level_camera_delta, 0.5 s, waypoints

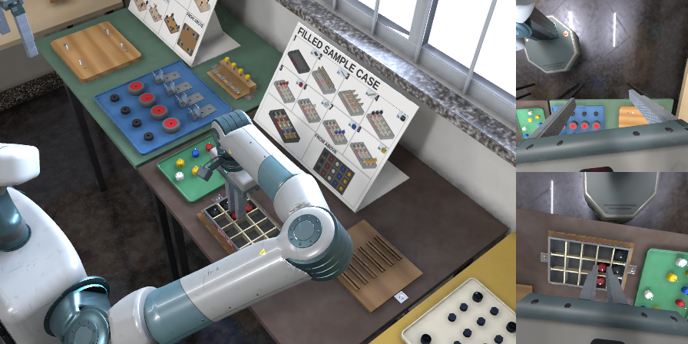R -56 1052 842, 0 100 0, -59 0 81, 19. L -606 817 1199, 0 100 0, -70 0 71, 128. Base. Camera 1093, 0 74 68, 100 1 0

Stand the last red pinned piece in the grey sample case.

R500488502500500500505 L500500499500500500500 B500500500
